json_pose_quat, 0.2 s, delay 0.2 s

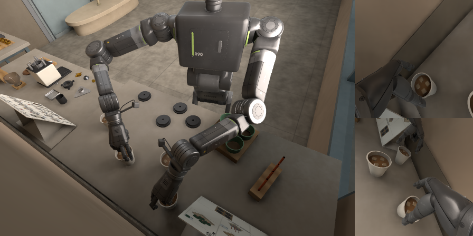R 481 -274 128, 0 0 -100, 86 50 0, 96, tips 15 -9 124, 24 103 125, 7 103 125, -10 40 66, -21 39 59. L 627 -45 127, 0 1 -100, -87 50 0, 96, tips 15 9 124, 24 -103 125, 6 -103 126, -10 -41 66, -21 -39 59. Base. Camera 802 119 847, -58 -24 -78, -29 95 -9
{"right": {"position": [0.481, -0.274, 0.128], "rotation": [0.001, 0.499, 0.867, 0.000], "gripper": 0.096, "thumb": [0.015, -0.009, 0.124], "index": [0.024, 0.103, 0.125], "middle": [0.007, 0.103, 0.125], "ring": [-0.010, 0.040, 0.066], "little": [-0.021, 0.039, 0.059]}, "left": {"position": [0.627, -0.045, 0.127], "rotation": [0.001, -0.500, 0.866, 0.002], "gripper": 0.096, "thumb": [0.015, 0.009, 0.124], "index": [0.024, -0.103, 0.125], "middle": [0.006, -0.103, 0.126], "ring": [-0.010, -0.041, 0.066], "little": [-0.021, -0.039, 0.059]}, "base": [0.000, 0.000, 0.000]}

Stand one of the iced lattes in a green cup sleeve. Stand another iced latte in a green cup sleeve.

{"right": {"position": [0.494, -0.308, 0.127], "rotation": [0.002, 0.499, 0.867, -0.001], "ring": [-0.010, 0.040, 0.065]}, "left": {"thumb": [0.015, 0.010, 0.124], "ring": [-0.010, -0.041, 0.065]}}
